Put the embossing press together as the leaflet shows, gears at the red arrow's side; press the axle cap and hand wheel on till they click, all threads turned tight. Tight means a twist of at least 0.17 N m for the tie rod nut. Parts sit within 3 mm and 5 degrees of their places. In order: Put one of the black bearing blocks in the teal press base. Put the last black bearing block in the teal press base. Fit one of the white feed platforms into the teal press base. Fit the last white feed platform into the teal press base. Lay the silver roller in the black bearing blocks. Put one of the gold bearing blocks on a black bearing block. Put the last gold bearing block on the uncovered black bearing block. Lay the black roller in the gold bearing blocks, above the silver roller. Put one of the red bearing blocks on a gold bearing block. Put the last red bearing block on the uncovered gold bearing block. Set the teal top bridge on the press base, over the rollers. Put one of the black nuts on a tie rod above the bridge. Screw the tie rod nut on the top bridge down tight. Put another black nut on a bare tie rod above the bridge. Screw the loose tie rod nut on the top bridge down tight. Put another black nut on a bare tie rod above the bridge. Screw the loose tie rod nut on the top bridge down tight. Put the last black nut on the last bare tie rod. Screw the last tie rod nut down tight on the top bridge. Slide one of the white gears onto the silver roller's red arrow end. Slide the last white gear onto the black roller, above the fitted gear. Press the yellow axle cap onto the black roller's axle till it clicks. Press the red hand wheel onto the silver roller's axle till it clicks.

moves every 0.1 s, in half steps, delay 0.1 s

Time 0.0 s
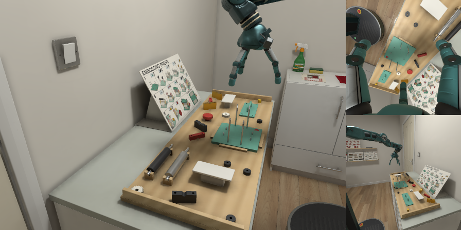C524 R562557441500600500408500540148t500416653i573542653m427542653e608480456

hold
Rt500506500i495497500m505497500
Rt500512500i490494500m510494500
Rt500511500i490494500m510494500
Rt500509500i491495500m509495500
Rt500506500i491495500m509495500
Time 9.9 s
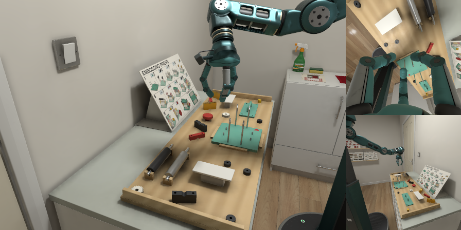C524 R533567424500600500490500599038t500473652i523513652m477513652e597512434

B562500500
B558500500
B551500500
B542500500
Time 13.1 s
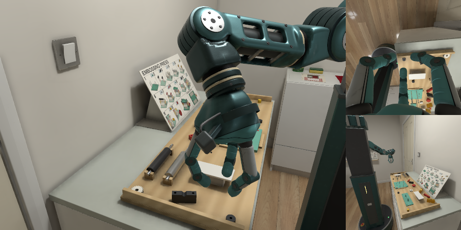C524 R521574332500600500448500586038t500473652i523513652m477513652e575520368

R500546500e500540500
R500540500e500540500
R500538500e500540500
R500540500e500540500
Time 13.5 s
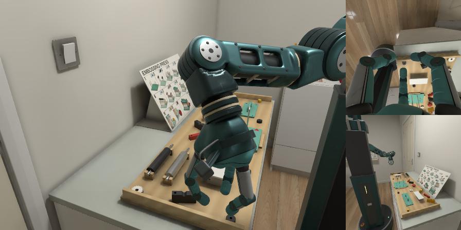C524 R521583332500600500448500586038t500473652i523513652m477513652e575526368

R500538500e500540500
R500538500e500540500
R500540500e500540500
R500540500e500540500
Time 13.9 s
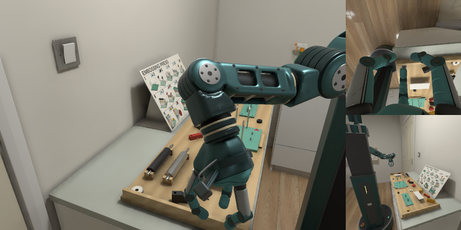C524 R521593332500600500448500586038t500473652i523513652m477513652e575537368

R500540500e500540500
R500538500e500540500
R500538500e500540500
R500538500e500540500
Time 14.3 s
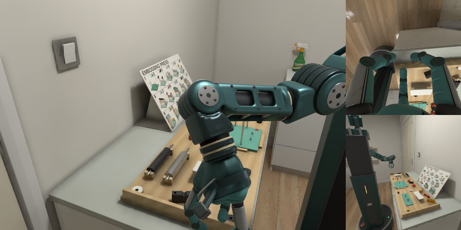C524 R521602333500600500448500586038t500473652i523513652m477513652e575546368

R500540500e500540500
R500536500e500540500
R500528500e500540500
R500518500e500530500
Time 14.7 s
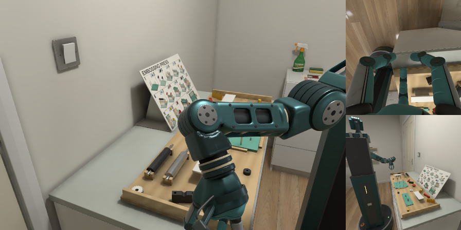C524 R521610333500600500448500586038t500473652i523513652m477513652e575555368

hold
hold
hold
hold
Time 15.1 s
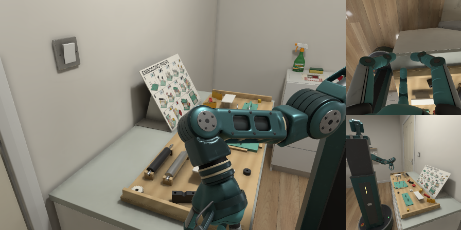C524 R521611333500600500448500586038t500473652i523513652m477513652e575557368

R500502504500502500500
R493504527500510500500
R485504555500518500500
R478504582500526500500
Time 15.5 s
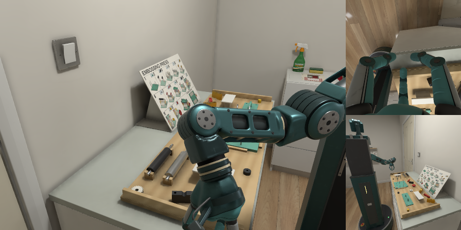C524 R519612338500600500454500589038t500473652i523513652m477513652e575559371

R472504598500532500500
R470504604500536500500
R472506604500536500500
R472506604500536500500
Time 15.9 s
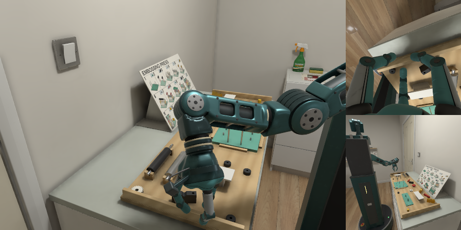C524 R513613361500600500479500598038t500473652i523513652m477513652e575562384

R472504602500534500500
R475504588502528500500
R481504567502522500500
R489502535500514500500
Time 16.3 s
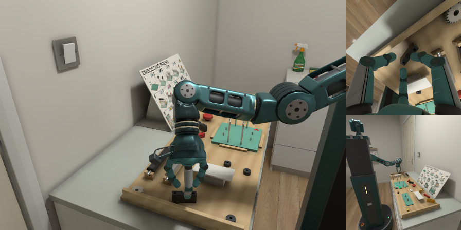C524 R508614380500600500501500600038t500473652i523513652m477513652e574560394

R497500510
hold
hold
R500500500
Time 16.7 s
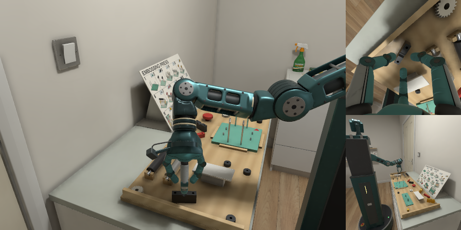C524 R507614381500600499503501600038t500473652i523513652m477513652e574560395

hold
R500506500
R500520500502500502500
R500532500
R500538500
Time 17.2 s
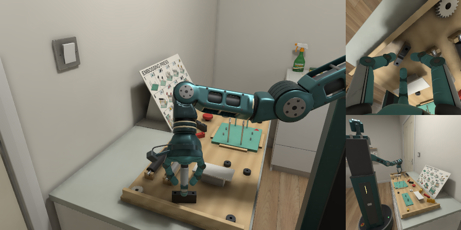C524 R507617381499600500503500600038t500473652i523513652m477513652e574560395

R500534502
R500526502
R500514500
R500504500
